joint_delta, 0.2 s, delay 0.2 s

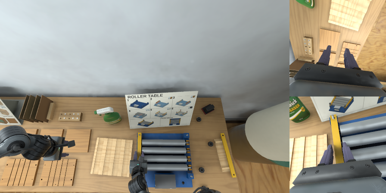R joints 0 3 -98 66 67 -45 -138, 202 35 72, 64 0 -76, -1 -100 -1, 32. L joints 74 84 -120 126 -52 -27 -147, 229 391 263, 0 1 -100, -100 0 0, 43. Torso joints 753. Base. Head 0 69. Camera 216 0 1011, 36 0 -93, 0 -100 0

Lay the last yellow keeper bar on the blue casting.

R499525479577573480429500 L500499500500500500501500
